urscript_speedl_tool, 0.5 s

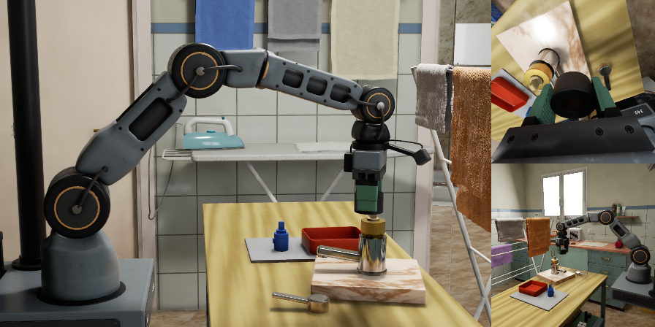R 238 298 1356, 0 100 1, -30 1 -95, 54. Base. Camera 493, 0 16 99, 100 0 0

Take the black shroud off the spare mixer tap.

speedl(in_tool([0.001, 0.148, 0.187, 0.00, 0.00, 0.67]), a=5)
rq_move(136)
set_base([0.000, 0.000, -0.002])
